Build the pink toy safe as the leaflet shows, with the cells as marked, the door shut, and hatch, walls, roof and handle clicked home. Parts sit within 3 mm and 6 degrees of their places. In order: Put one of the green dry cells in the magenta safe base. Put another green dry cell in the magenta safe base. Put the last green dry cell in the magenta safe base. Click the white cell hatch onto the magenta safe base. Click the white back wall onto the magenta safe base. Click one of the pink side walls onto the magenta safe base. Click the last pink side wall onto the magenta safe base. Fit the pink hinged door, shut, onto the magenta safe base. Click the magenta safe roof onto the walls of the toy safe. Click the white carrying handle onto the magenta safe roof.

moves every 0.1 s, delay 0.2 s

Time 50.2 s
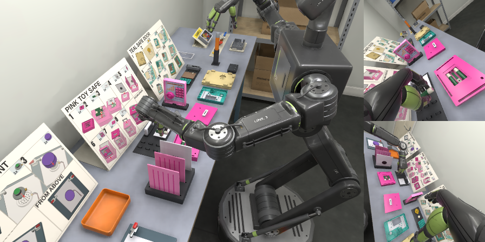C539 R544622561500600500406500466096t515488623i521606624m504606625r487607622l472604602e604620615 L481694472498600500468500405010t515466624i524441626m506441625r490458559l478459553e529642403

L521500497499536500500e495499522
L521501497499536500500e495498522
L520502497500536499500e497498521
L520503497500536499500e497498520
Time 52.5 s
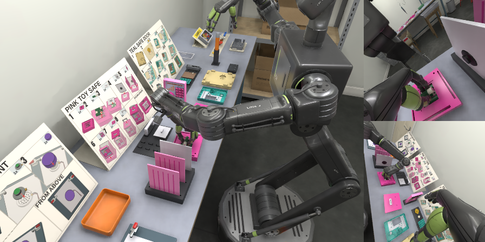C539 R544622561500600500406500466096t515488623i521606624m504606625r487607622l472604602e604620615 L504705471500600502402500522011t515467625i524441626m506441625r490458560l479459554e525642423

L502503501490500503500
L502501501494500502500
L502500501t501494498l500501501
L502499501
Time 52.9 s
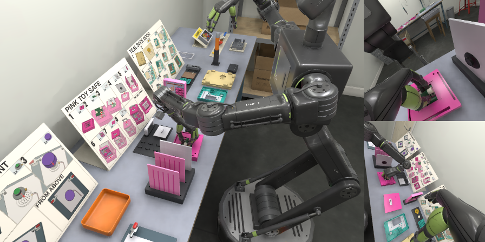C539 R544622561500600500406500466096t515488623i521606624m504606625r487607622l472604602e604620615 L504707471497599488402500522011t515467625i524441626m506441625r490458560l479459554e525642429

L502500502
L501500501503500499500
L501500499506500498500
L501500498507500498500
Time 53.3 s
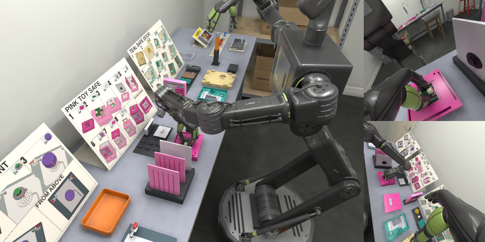C539 R544622561500600500406500466096t515488623i521606624m504606625r487607622l472604602e604620615 L504707471496599486402500522010t515466624i524441626m506441625r490458560l479460555e525642431

L501500498506500499500
L501500498504500499500
L501500499
hold
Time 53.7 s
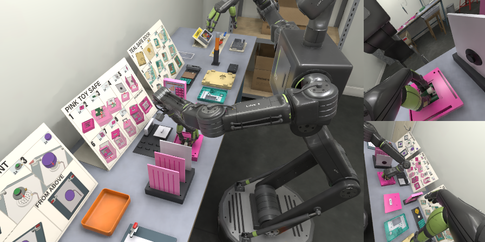C539 R544622561500600500406500466096t515488623i521606624m504606625r487607622l472604602e604620615 L504707472499600495402500522010t515466624i524441626m506441625r490458560l479460555e525643427

Lt501494499i499503499l500500499
Lt500495499
Lt500498500i500501500m500501500l501500500
L501499500t500501500i500499500m500499500l500500501
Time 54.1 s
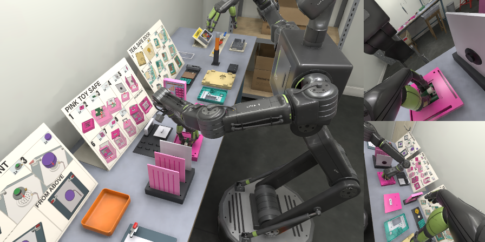C539 R544622561500600500406500466096t515488623i521606624m504606625r487607622l472604602e604620615 L504707472499600496402500522010t516466624i524441626m506441625r490458560l478460554e525643427

Lt500503500i500497500m500497500
Lt500504500i500497500m500497500
L501498499502500504500
L501496498503500507500m500499500
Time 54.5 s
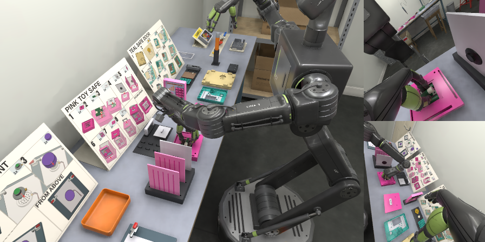C539 R544622561500600500406500466096t515488623i521606624m504606625r487607622l472604602e604620615 L504707472499600496402500522013t516468625i524440626m506439625r490458560l478460555e525643427

L501494496504500510500t500500499i500498500e498491480
L501493497505501512500t500499500r500500502l500500502e499489477
L499492498505501511500m500499500r500500503l501501503
L495494499504500509500t499500500r499500503
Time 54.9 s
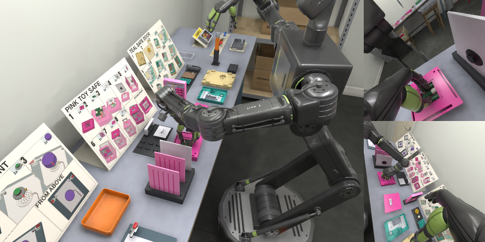C539 R544622561500600500406500466096t515488623i521606624m504606625r487607622l472604602e604620615 L504706472490599500403490522018t516470624i524437626m506437625r490458560l478460555e525641421

L493498500503500505500r500500502l501501502
L494503501r500500502l500500502
L497506501500500500500
L500506500r500501502
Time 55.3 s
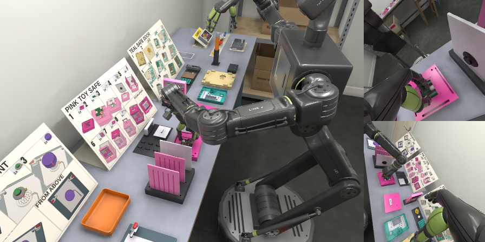C539 R544622561500600500406500466096t515488623i521606624m504606625r487607622l472604602e604620615 L502704472476597505405476522019t515470624i524436626m506436625r490459563l479461558e525639415

L501504498
hold
Li500499500
Li500498500
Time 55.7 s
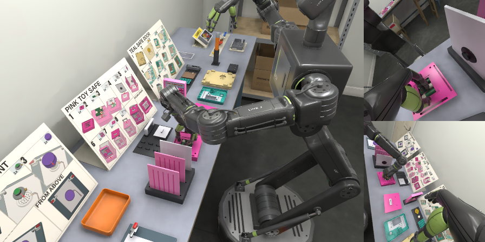C539 R544622561500600500406500466096t515488623i521606624m504606625r487607622l472604602e604620615 L501707472477597505405476522018t515470624i524438625m506436625r490459565l478461560e525640416

hold
L501500499
L501498499t500502500i500495501m500499500
L501493499
